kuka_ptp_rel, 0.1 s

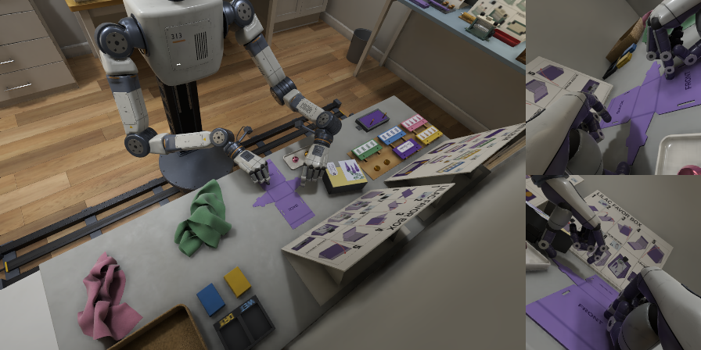R joints 23 11 -47 102 -26 -48 49, 606 33 10, 63 17 -76, 73 20 65, 0, tips 21 44 80, 17 48 125, 6 44 75, -10 40 66, -22 39 60. L joints 37 21 -15 78 70 -64 -54, 677 152 21, 33 -29 -90, -45 79 -42, 39, tips 15 -10 115, 15 -84 116, 6 -44 75, -10 -40 66, -22 -39 60. Torso joints 583. Base. Camera 964 -326 802, -41 38 -83, 55 83 11

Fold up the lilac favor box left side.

L: PTP_REL {A1 0.02, A2 -0.09, A3 -0.12, A4 0.19, A5 -0.19, A6 0.04, A7 0.28}
L: GRIP(39.8)
